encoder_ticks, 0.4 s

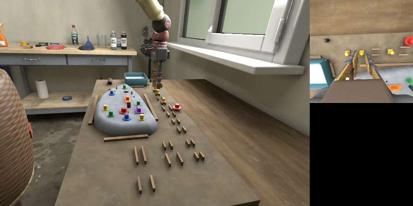R joints -5 43 26 62 1 48 28, 746 71 80, 0 1 -100, -40 -92 -1, 23. Torso joints 270. Base. Camera 236 -586 326, 56 73 -39, 81 -59 5
1986,2536,2348,2757,2054,2594,2372,23,270,0,0,2048

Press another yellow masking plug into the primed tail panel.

1987,2544,2351,2754,2054,2587,2371,23,270,0,0,2048
